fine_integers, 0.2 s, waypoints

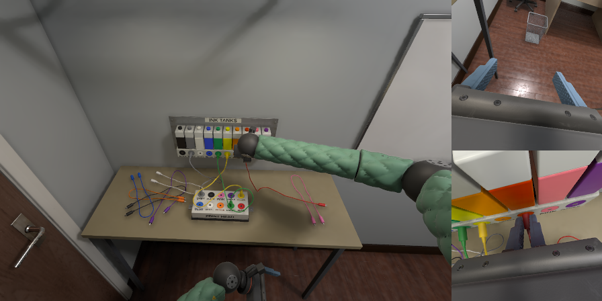R 876 -55 1020, 61 0 -79, 1 -100 1, 12. L 403 -168 812, 0 -87 -50, -100 0 0, 99. Base. Camera 144 2 1673, 76 3 -65, 4 -100 0
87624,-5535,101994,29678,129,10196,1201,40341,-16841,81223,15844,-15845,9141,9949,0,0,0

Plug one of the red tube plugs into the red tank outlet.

87642,-5703,101861,29708,-2,10031,0,40384,-16834,81206,15844,-15846,9142,9949,10,1,2
